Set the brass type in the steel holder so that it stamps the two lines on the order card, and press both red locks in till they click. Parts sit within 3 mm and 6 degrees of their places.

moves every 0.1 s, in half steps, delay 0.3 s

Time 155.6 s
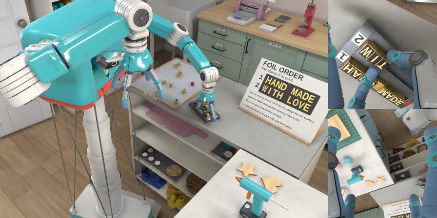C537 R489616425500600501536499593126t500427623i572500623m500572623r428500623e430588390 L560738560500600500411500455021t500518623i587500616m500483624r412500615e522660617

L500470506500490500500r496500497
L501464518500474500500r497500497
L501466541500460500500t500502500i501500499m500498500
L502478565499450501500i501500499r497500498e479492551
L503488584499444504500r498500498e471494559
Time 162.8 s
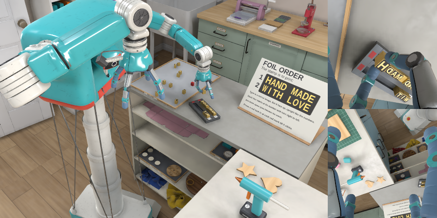C537 R489616425500600501536500593126t500427623i572500623m500572623r428500623e430588390 L560726592510599504591489539014t500514623i589500614m500486624r411500614e509658640

L494514445500496500500
L494518462500496500500
L496516479
L497510491
L499504499
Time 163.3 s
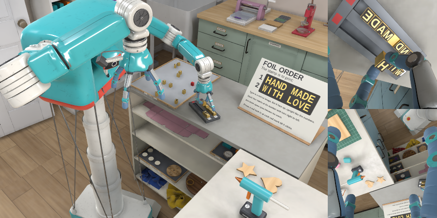C537 R489616425500600501536499593126t500427623i572500623m500572623r428500623e430588390 L558728566509599505590490543014t500514623i589500614m500486624r411500614e515665625

hold
hold
hold
L499504501
L499512501
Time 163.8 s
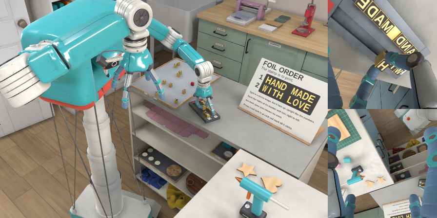C537 R489616425500600501536500593126t500427623i572500623m500572623r428500623e430588390 L558731563509599505589490544014t500514623i589500614m500486624r411500614e515667621

L497516500
L497514500
L499512501
L499510501
L499508499
